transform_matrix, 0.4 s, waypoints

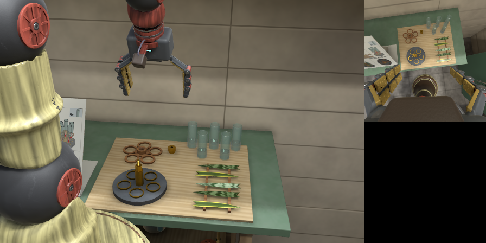R 403 -268 1252, 30 -15 -94, -46 -89 -1, 132. Camera -454 -66 1665, 83 -26 -49, -29 -96 1
matrix: 0.836 -0.463 0.296 0.403 -0.439 -0.887 -0.147 -0.268 0.331 -0.007 -0.944 1.252; gripper: 0.132

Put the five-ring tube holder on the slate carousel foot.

matrix: 0.835 -0.463 0.298 0.404 -0.438 -0.887 -0.148 -0.269 0.333 -0.007 -0.943 1.151
